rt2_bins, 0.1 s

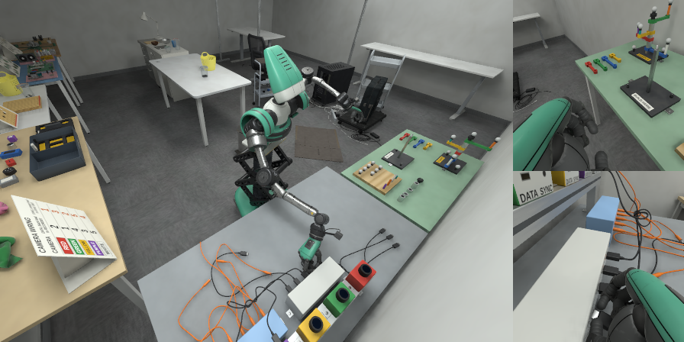R 654 -568 827, 47 -18 -86, -35 -94 1, 5, tips 17 32 107, 18 60 108, 6 45 63, -10 43 56, -22 42 51. L 439 471 991, 44 -20 -87, -42 -91 -1, 14, tips 17 -27 107, 17 -68 108, 6 -43 74, -10 -40 66, -21 -39 59. Base. Camera 678 -1036 1748, -44 59 -68, 79 61 2

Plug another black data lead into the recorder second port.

0 128 128 128 128 128 128 255 128 128 128 128 128 128 128 128 128 128 128 128 128 128 128 128 128 128 128 128 128 219 128 128 128 128 128 128 128 128 128 128 128 128 128 128 128 128 128 128
